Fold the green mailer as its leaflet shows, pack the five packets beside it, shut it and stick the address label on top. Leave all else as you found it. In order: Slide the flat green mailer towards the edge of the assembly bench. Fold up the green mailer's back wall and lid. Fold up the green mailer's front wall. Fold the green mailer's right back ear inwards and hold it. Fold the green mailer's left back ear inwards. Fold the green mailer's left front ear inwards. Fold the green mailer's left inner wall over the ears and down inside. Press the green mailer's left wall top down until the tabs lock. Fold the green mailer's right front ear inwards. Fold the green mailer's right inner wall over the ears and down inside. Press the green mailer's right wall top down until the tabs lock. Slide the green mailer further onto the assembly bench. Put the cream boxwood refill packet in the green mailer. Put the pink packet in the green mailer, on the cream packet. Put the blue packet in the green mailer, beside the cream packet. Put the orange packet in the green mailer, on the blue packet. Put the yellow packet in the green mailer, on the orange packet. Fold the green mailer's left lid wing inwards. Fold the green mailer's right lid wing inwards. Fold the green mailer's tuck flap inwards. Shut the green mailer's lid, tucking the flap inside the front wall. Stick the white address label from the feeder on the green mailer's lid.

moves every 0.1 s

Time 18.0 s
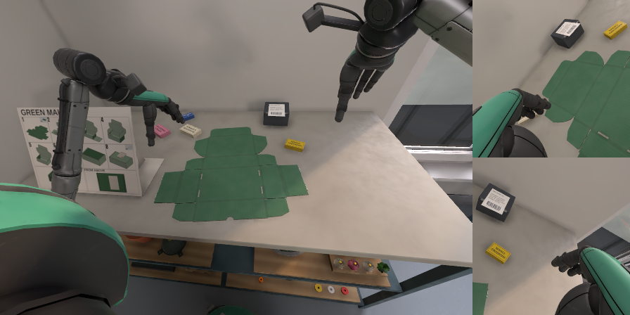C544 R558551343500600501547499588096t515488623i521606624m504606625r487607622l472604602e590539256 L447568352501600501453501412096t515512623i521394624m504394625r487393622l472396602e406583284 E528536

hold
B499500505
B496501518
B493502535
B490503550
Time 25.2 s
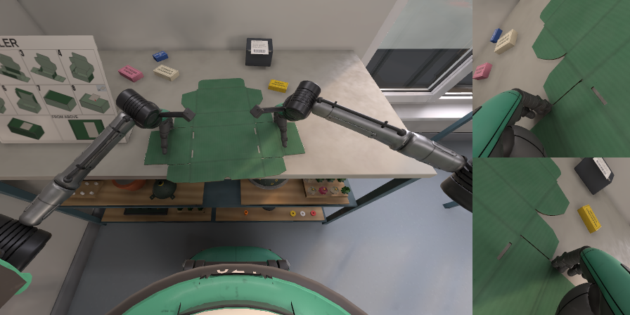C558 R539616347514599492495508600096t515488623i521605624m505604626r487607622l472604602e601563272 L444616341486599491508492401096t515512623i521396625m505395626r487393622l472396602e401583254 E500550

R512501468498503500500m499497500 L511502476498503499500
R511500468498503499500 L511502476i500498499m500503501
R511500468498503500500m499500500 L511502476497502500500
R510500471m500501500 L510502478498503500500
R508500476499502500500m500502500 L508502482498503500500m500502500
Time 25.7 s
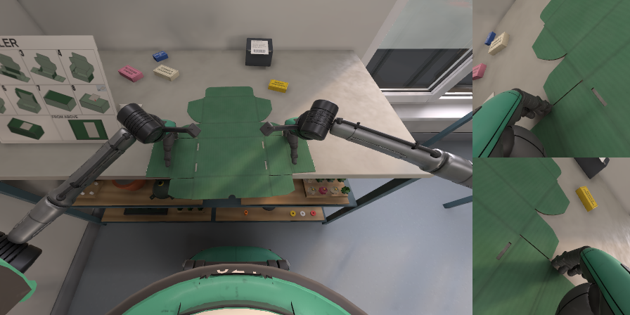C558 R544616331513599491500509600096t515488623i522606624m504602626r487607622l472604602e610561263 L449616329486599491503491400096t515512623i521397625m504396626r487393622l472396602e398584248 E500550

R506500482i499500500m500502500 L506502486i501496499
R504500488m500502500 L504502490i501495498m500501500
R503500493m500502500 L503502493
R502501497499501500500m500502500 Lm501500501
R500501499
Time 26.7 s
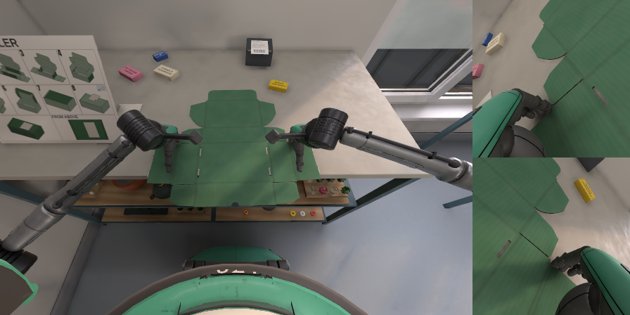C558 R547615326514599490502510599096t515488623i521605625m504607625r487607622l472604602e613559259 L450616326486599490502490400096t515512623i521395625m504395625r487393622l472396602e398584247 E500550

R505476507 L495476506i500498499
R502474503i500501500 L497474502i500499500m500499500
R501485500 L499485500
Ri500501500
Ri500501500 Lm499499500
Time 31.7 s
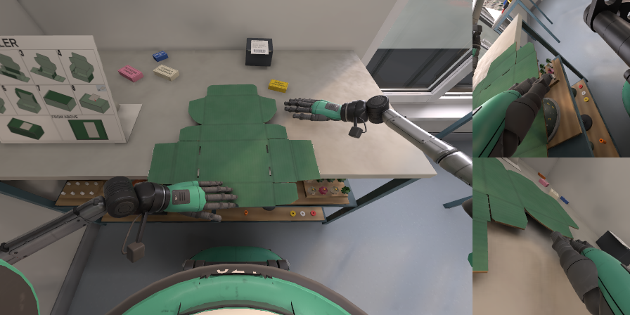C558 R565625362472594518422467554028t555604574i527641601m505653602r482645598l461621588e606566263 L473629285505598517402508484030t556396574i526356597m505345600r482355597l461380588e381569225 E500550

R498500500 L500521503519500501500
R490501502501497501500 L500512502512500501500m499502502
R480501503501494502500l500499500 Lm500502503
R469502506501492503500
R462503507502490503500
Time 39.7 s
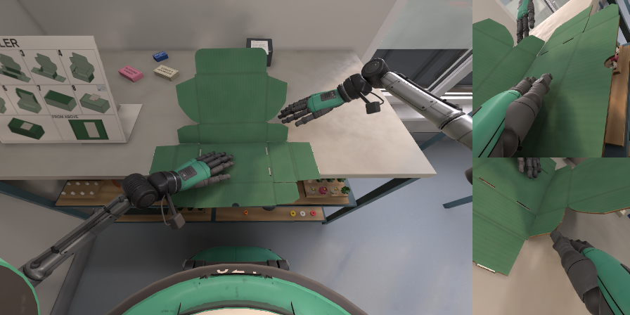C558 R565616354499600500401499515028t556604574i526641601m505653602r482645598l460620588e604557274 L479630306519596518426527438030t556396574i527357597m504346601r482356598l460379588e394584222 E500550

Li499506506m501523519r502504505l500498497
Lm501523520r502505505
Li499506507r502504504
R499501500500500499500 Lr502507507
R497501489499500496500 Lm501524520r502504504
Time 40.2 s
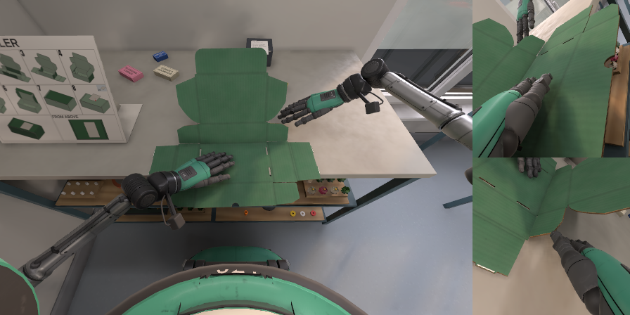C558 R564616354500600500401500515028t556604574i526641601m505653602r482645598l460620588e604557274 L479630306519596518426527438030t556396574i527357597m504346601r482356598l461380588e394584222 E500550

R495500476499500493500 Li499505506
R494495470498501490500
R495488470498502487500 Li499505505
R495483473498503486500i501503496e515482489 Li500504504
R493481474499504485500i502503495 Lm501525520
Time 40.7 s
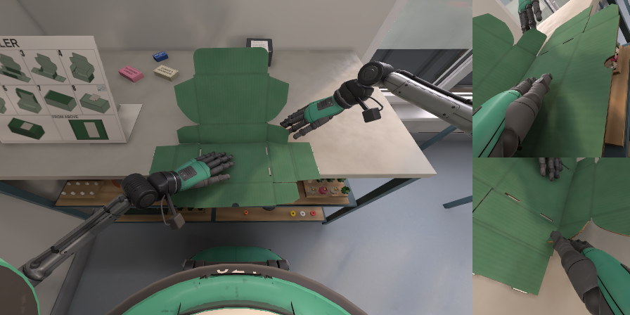C558 R562611339522598497404522518028t556604574i526641601m505653602r482645598l460621588e612551266 L479630306519596518426527438030t556396574i527357597m504346601r483356598l461379588e394584222 E500550

R489481475500506483500i502504495 Li499505505r501504504
R485482475502507482500i502504494 Li499505505
R482485475504508486500i502504494 Lm501525521
R481488474504508491500i502503494 Lr501503503
R480491474504508495500i502503494
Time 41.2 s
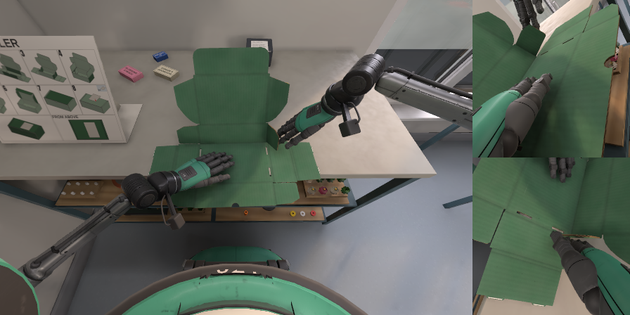C558 R555603325544590498416542533029t556604574i526642599m505653602r483645598l460621588e615546264 L479630306519596518426526438030t556396574i527357597m504346601r482356598l461379588e394584222 E500550

R479494475504508497500i502503493l500502497
R475498482503509501500 Lm502526521
R471502490501511504500i501503493 Lm502526522r502504504
R479503497500508504500i500501498 Lm502527522
Ri499498503m500501500 Lr502504505
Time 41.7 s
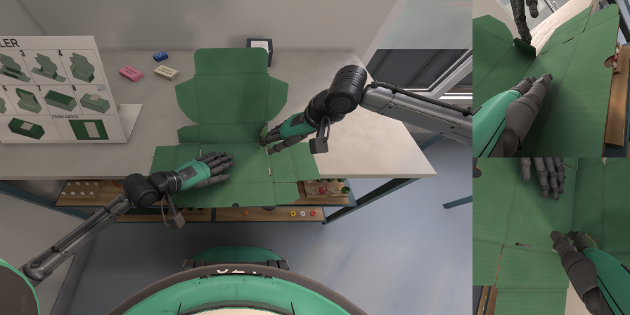C558 R544602318542591495421539547030t556604574i528645592m504652603r482645598l461620588e614548265 L479630306519596518426526438030t556396574i527357597m505346601r483356597l461379588e394584222 E500550

R508500497500499502500i499498505 Lr501503504
R522499492501496502500i499498505m501501499 Lm501527522r501504505
R535499485501495504500 Lr501504504
R541500480500496507500i500500501 Lm501528522
R541501473498500512500m500499500 Lr501503504
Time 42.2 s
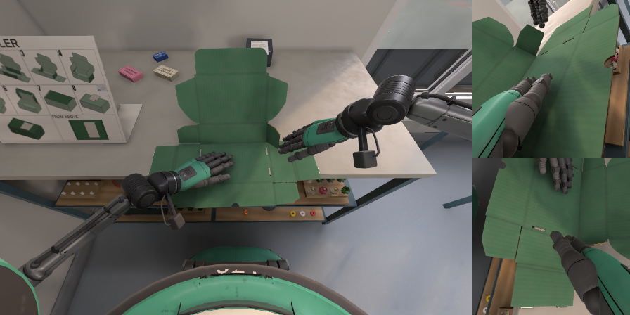C558 R556602312536593499416533543028t556604574i527643598m505651606r482645598l461620588e623542250 L479630306519596518426527438030t556396574i527357597m504346601r483356598l461379588e394584222 E500550

R537502469496504515500m500499500
R530502473496505514500m500499500 Lm501528522
R522502480496504511500m500505494 Lr501503503
R512501490497503507500 Lr501502502
R504501497
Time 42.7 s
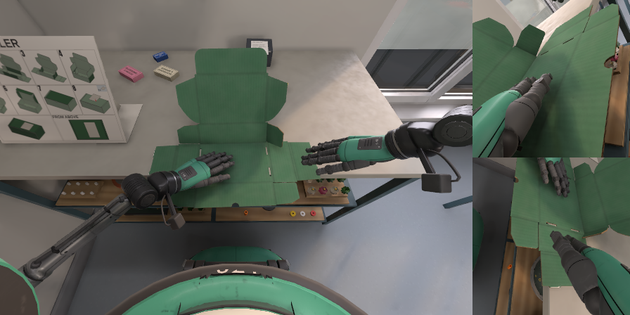C558 R569603299515599493413516547028t556604574i527644597m505649607r483645598l461620588e627528227 L479630306519596518426526438030t556396574i527357597m504346601r482355598l461379588e394584222 E500550

hold
hold
L497516496r501502502
L496510494494500505500
L495505491496500503500
R500500501 L496505490497500502500i500504505
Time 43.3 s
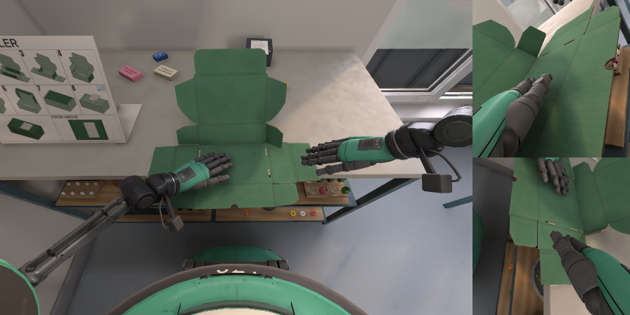C558 R568603298515599492413517547028t556604574i527644597m505650606r483645598l461620588e627527226 L478629305520596519426528438027t556396574i526359600m504349605r483357599l461379588e393582220 E500550

L497508489r499499499
L498509489i500500501m502523517r499498498
L499508489i500501502
L499508492i501500501m504521516
L499508494i501500500
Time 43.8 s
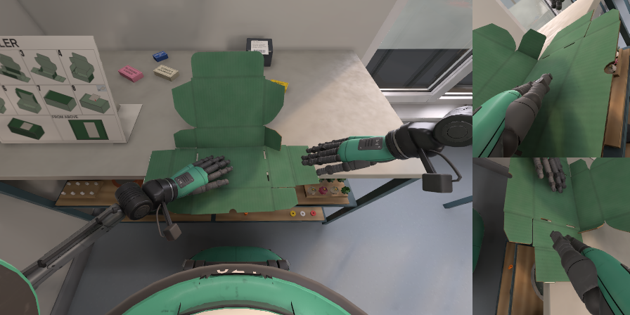C558 R569603298515599492413517547028t556604574i527644597m505650606r483645598l461620588e628527226 L478629301521596520427529438026t556396574i526360602m502351607r482355598l461379588e392581217 E500550

Li501499499m505520515
Li501498498m506519515
Li501498498m506518514
Li500497497m507517514
Li500498497m507517514l500501500
Li500498497m507516513
R500501500e500500501 L499508497m507516513e502499504
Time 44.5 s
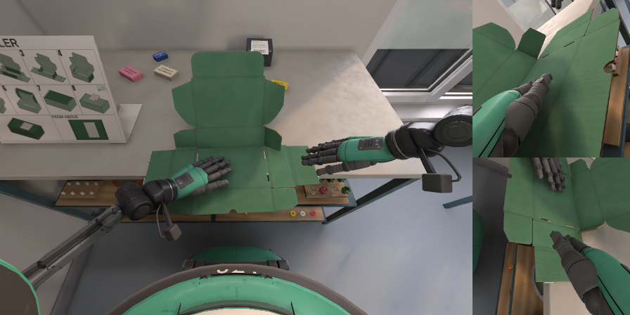C558 R569603298515599492413517547028t556604574i527644597m505650606r483645598l461620588e628528226 L478629301521596519427528438027t556396574i527359600m503349605r482355598l461381590e392581216 E500550

Re500497502 Lm508516513l499496495e503496504
Re500494503 L500508496496502504500i500498497m508515513e504493504
Re500492504 Lm507514512e505491503
Re500490504 Lm507513512e506489502
R500502500e499489505 Lm507513512e507487503
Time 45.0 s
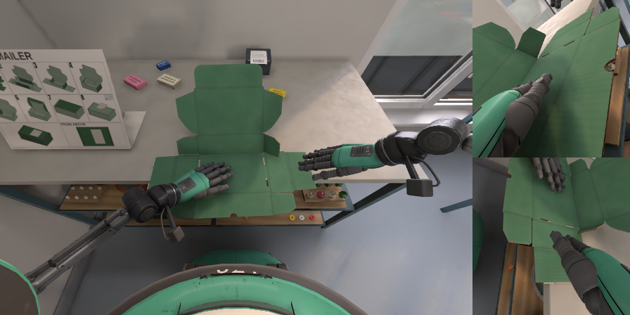C557 R569610301515599492414517547028t556604574i527644597m505650606r483645598l461620588e628531230 L478636304520596519427528438028t556396574i527359600m504349604r482355598l461379588e394583219 E500550

Re499488505 Li500497496m507513511e507486503
Re499487505 Lm507514512e507485503
Re498487505 L500508496i500497495e507485504
Re498488505 Li500497495m507512511e507485504
R500500500e498488504 Li500497494m507512510e507485505
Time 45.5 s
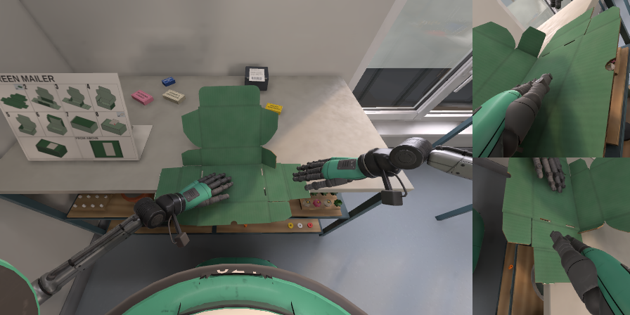C554 R569623306515599492414517547028t556604574i527644597m505650606r483645598l461620588e627537238 L478649308520596519427527438028t556396574i527358599m506348604r482355598l461379588e396587224 E500550

Re498488504 Li500498497m505512510e507485505
Re498488504 L500507497i500499498m505512510e507485506
R500500500e498490504 Lm505511510e506487505
R500500499e498491503 L500506496m505512511e506489505
Re498493502 Le505492504
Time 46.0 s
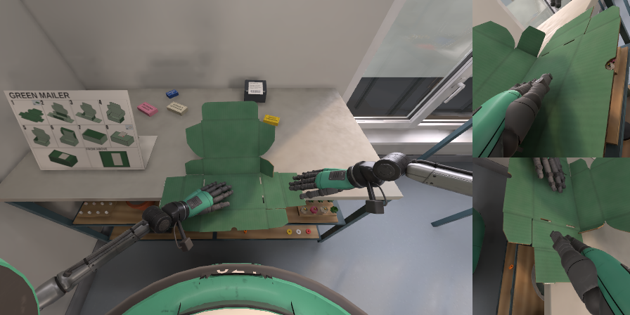C553 R569634308515599492414517547028t556604574i527644597m505650606r483645598l461620588e626543243 L478660311520596518427527437028t556396574i526358599m506348603r482355598l461379588e399590229 E500550

Lm504512511
R500499500e499497501 L500506497i500498497e503498503
R500499500
Li501498496m504511511
Li501498496m503511511
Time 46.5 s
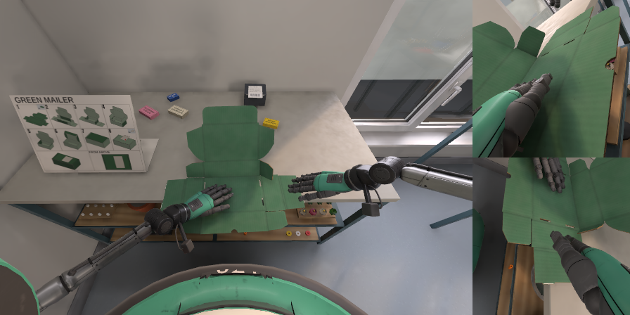C552 R569636309515599492414517547028t556604574i527644597m505650606r483645598l461620588e625544244 L478663312520596518427527438029t556396574i527358598m506348603r482355598l461379588e399591230 E500550

Li501498496m503511511
Li500498495m503511510l500501500
hold
Re500503498 Li500497494
Li500500501m503510511l499496495
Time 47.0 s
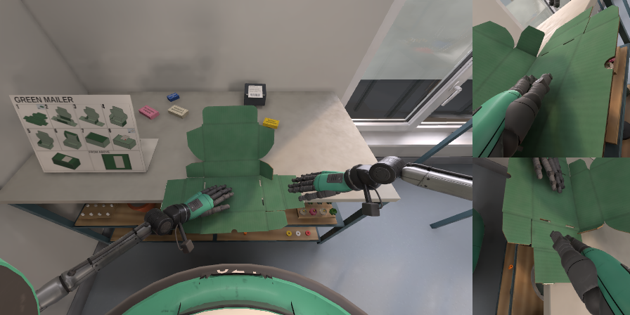C552 R569636309515599492414517547028t556604574i527644597m505650606r483645598l461620588e625544244 L478663311520596518427527438030t556396574i527355593m505347602r482355598l461382591e399590230 E500550

Re499508496 Li500500502m502511511
Li500502504m502511511
Re499509494 Li500502502
Re499510493
Re499511492
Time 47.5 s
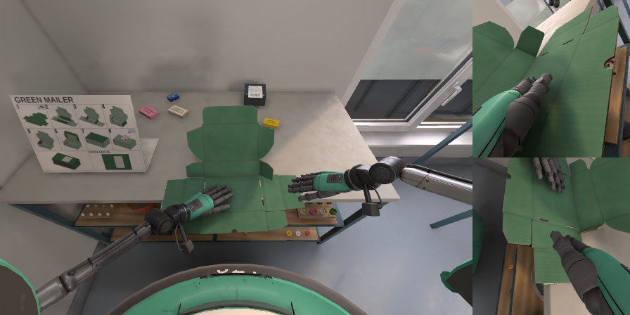C552 R569636309515599492413517547028t556604574i527644597m505650606r483645598l461620588e625548241 L478663311520596518426527438029t556396574i527357597m505347602r482355598l461379588e399590230 E500550

Re499509494
Re498511494 Lm503510510
Re497514492
Re497514491
Re496516490
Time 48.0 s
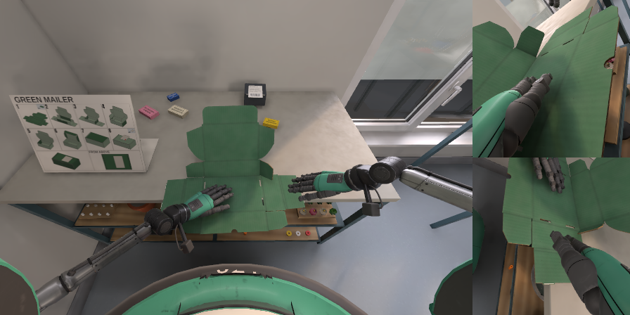C552 R569636309515599492413517547028t556604574i527644597m505650606r483645598l461620588e624554237 L478663311520596518426527438030t556396574i527357596m505347602r482355598l461379588e399590230 E500550

Re494520489 L500505498
Re492524487 Lm502510510
Re492519490
hold
hold
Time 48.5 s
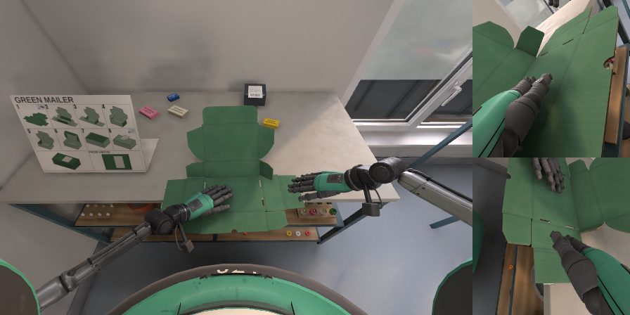C552 R569636309515599492413517547028t556604574i527644597m505650606r483645598l461620588e621563232 L478663311520596518426527438030t556396574i527357596m504347602r482355598l461379588e399590230 E500550

hold
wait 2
E502511
E506529
E509543
Lm503511510 E509540
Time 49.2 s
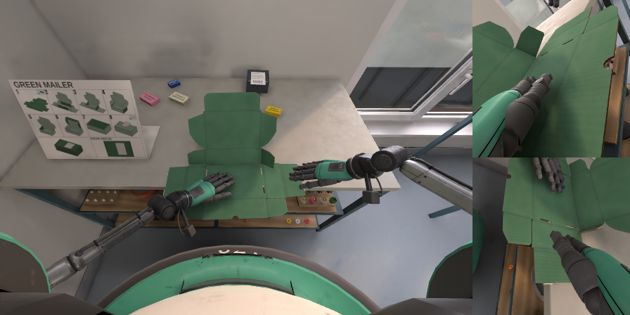C557 R570634309515599492414517549028t556604574i527644597m505650606r483645598l461620588e621562231 L479661313520596518425527439030t556396574i527357596m504347602r482355598l461379588e399589233 E501555

hold
hold
hold
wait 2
Lm503511511
hold
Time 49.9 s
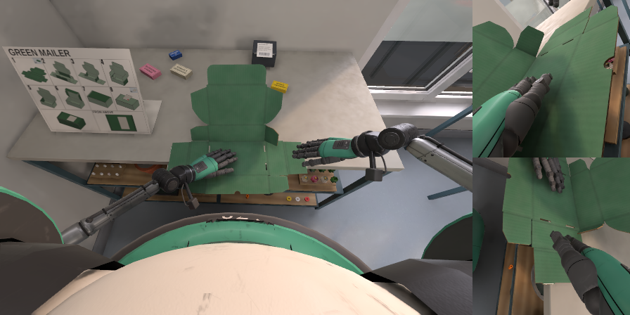C562 R572633309515599491415517550028t556604574i527644597m505650606r483645598l461620588e621560230 L481659315520596517424527441030t556396574i527357596m504347602r482355598l461379588e399587237 E502560

R501500491500501499500 L499497499497502504500
R502500477499502499500 L499484501496504506500
R501500469499502499500 L499478504495506509500
R501499470499502499500 L499480506494507511500m502507506
R501500473499502498500 L498484508494507511500m499497497
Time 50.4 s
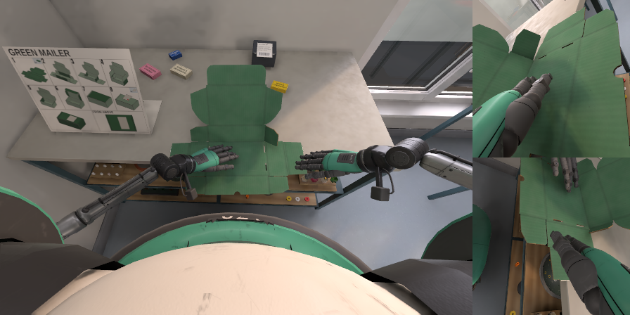C562 R572633298516598490417519553028t556604574i527644597m505650606r483645598l461620588e625546228 L480652316511599511418515445024t556396574i527357596m507358612r482355598l461379588e398586240 E502560

R500500475 L498485508494508511500m498492492
R499500473499501499500 L498485508494508511500m497491491
R500500461498503498500 L497479511493511515500m498493494
R501503449498504497500 L496472515490515520500m499496497
R496517449498506498500 L496467516489518523500m500498498
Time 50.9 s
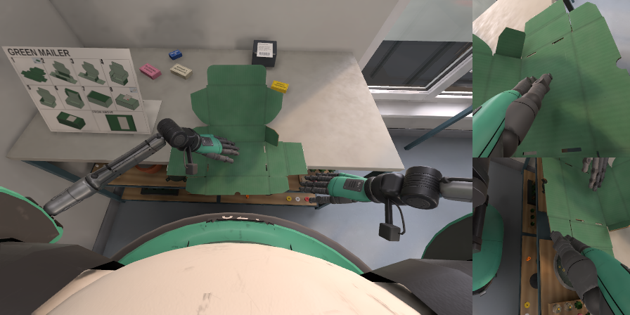C563 R573634277520597487421524556028t556604574i527644597m505650606r483645598l461620588e627518239 L477641321481598498408481465030t556396574i527357596m504346602r482355598l460379588e402585256 E502560

R487534459499507500500 L497467516488519524500
R480547473500507501500 L498471516488519525500
R476551486502506502500 L498476516488518524500
R464541493503505504500 L499495514490513517500m500501500
R452525496504505504500 L501513511493508510500
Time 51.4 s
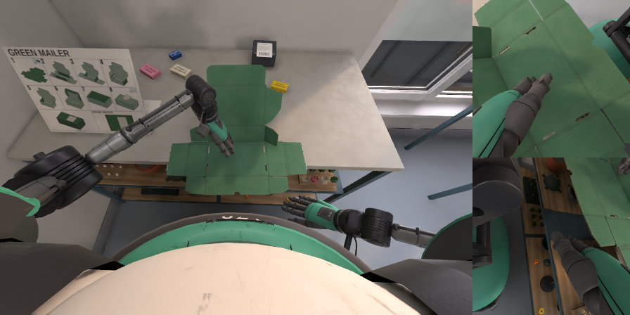C563 R558656267514598487427519565028t556604574i527644597m505650606r482645598l461620588e625546226 L474632328444583491417444498027t556396574i527357596m504351607r482355598l460379588e416580280 E502560

R454512498504503504500 L502516506496504504500m500497496
R464506499504502503500 L501507502499502501500
R480502500
hold
R500500500
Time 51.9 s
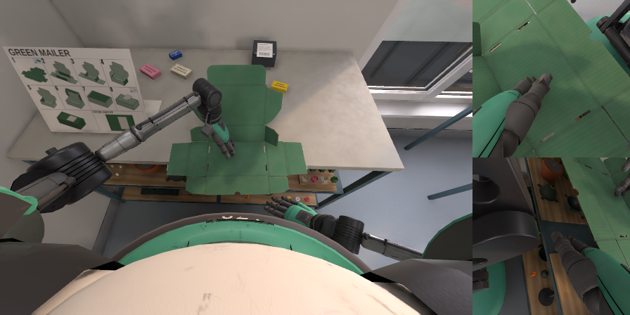C562 R545659267511599491428514568028t556604574i527644597m505650606r483645598l461620588e619561220 L475635330442581491418442501028t556396574i527357596m504350607r482355598l460379588e420580282 E502560

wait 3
R500499499
hold
R500499499
hold
hold
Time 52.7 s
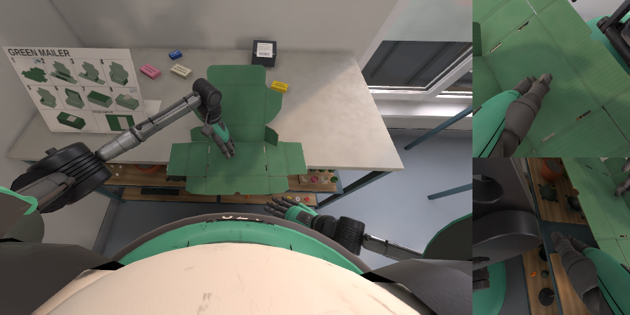C563 R545659266510599491428514568028t556604574i527644597m505650606r483645598l461620588e620561220 L475635330442581491418442501028t556396574i527357596m504350607r482355598l460379588e420580282 E502560

hold
L500503501
L501509502501500500500
L501512502
L500511501m499496495
L499511499m497495493
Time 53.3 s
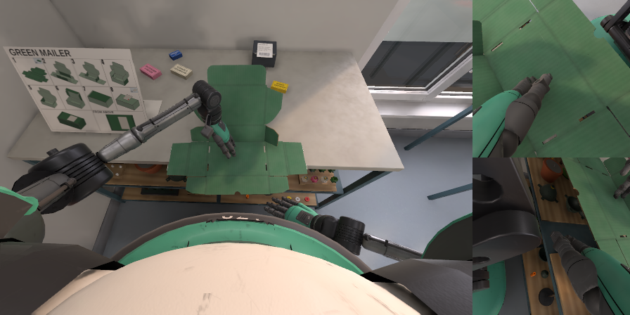C562 R546659267511599491428514568028t556604574i527644597m505650606r483645598l461620588e620561220 L475637331444583493417444500027t556396574i527357596m507351608r482355598l460379588e421580282 E502560

Lm496494492
Lm495494492
Lm495494491
Lm494493490
Lm494495491
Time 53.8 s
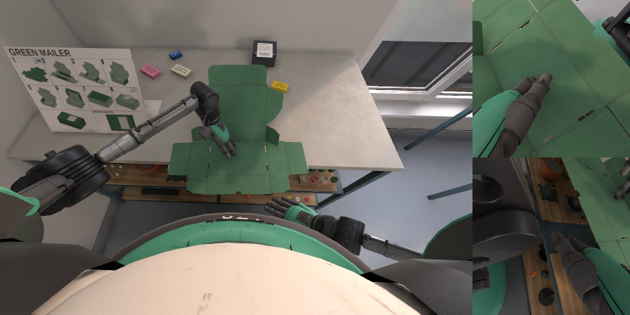C562 R546659267510599491428514568028t556604574i527644597m505650606r483645598l461620588e620561220 L475637331446584493416446500028t556396574i527357596m507349606r482355598l460379588e420580282 E502560

Lm494495490
R495500503e499504503 Lm495501497
R483500507501501501500 L500508499m495499496l500501500
R473500510501501502500 L500508499m495499499
R469500510502501502500 L499509499
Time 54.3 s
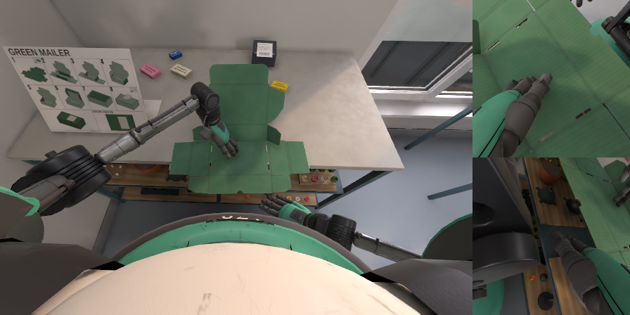C562 R539658269509599492429512569028t556604574i527644597m505650606r483645598l461620588e617566220 L475638331446584493416446501030t556396574i527357596m504346597r482355598l461381590e420581282 E502560

R469500511502500502500 L500509500499499505500m495498500l499496495
R470501512502500502500 L500509500m495499501
R471498512502501503500 L500509499m496501503
R474492509502501503500l499503495 L499509499m498504506
R479483508503501503500 L499509498m499507509
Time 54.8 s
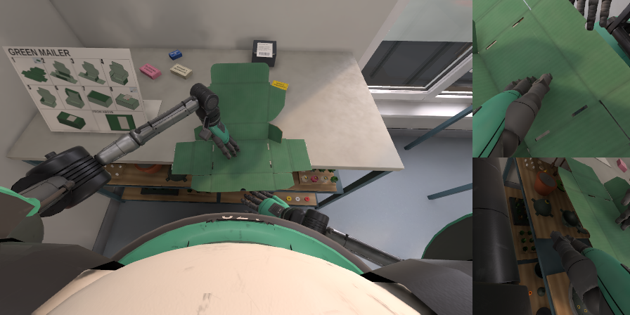C562 R524658273505600495429508570028t556604574i527644597m505650606r483645598l461619590e607578219 L476639331447585494415447500032t556396574i527357596m501341593r482355598l460379588e420581281 E502560

R485474506503502502500l498505493 L499510498m500507510
R490469509502504502500l498505492 Lm501508510
R492469514501507501500r500499500l498506491 L498511498m502508510
R491471519500509500500r500500499l498506491 Lm502507510
R490474523499512498500l498506490 Lm503509511
